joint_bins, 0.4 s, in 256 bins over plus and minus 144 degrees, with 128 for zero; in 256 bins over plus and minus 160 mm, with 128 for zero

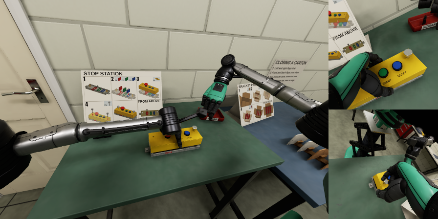R joints 102 68 -81 76 125 -115 -103, 441 -385 1033, 1 1 -100, -56 83 0, 16, tips 15 25 125, 15 68 125, 6 43 74, -10 40 66, -21 39 60. L joints 97 0 -93 92 52 -69 97, 451 -229 935, -6 -30 -95, -99 17 0, 68, tips 15 -5 125, 21 -88 125, 4 -88 126, -13 -87 122, -28 -86 109. Torso joints 225. Base. Camera 153 -34 1297, 78 -33 -53, -36 -93 5

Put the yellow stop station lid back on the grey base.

128 128 128 128 128 128 128 41 128 128 128 128 128 128 128 128 128 128 128 128 128 128 128 128 128 128 128 128 128 127 142 127 129 128 128 128 128 128 128 128 128 128 128 128 128 128 128 128 128 128
